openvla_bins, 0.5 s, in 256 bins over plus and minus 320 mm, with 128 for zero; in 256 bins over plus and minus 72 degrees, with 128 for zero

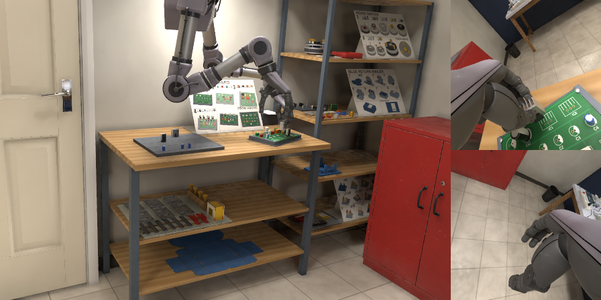R 161 -129 1522, -26 94 21, 96 26 6, 60, tips 15 9 125, 24 84 126, 5 84 125, -14 85 122, -36 84 110. L 291 -139 2239, -4 97 24, -74 -18 65, 12, tips 15 -34 124, 22 -61 125, 5 -61 125, -12 -42 56, -28 -39 51. Base. Camera 564, 6 -96 -27

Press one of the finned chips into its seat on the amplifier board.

128 128 128 128 128 128 160 128 128 128 128 128 128 128 128 128 128 128 128 128 128 128 127 139 131 128 127 128 1 128 128 128 128 128 128 128 128 128 128 128 128 128 128 128 128 128 128
